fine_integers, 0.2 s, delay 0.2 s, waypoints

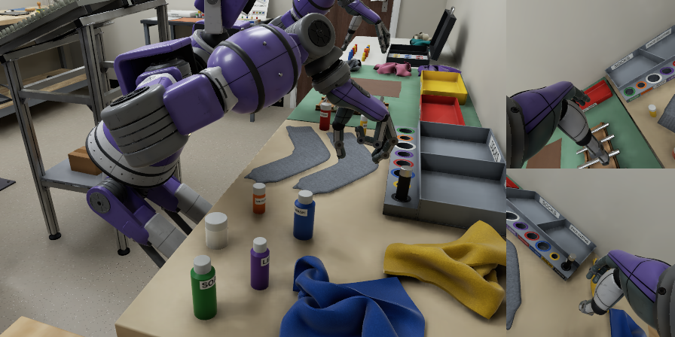R 483 -264 150, 0 -1 -100, 100 10 0, 46, tips 15 16 125, 24 77 125, 6 77 125, -10 41 66. L 466 348 226, 0 0 -100, -100 0 0, 96, tips 15 12 123, 21 -106 124, 4 -106 125, -12 -107 122. Base. Camera 473 -967 455, -23 86 -45, 97 26 0
48279,-26437,14989,21088,23198,-85,4562,1478,1646,12462,2405,7728,12547,591,7688,12525,-995,4051,6605,46601,34796,22646,22203,-22203,17,9600,1508,1205,12307,2108,-10569,12422,401,-10622,12529,-1250,-10690,12154,0,0,0

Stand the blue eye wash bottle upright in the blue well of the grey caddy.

45229,-28819,14938,20770,23577,-95,4547,1491,1674,12462,2402,7732,12545,588,7692,12522,-989,4060,6554,46604,34801,22643,22210,-22204,4,9600,1508,1205,12307,2108,-10569,12422,401,-10622,12529,-1250,-10690,12154,-11,-23,-1
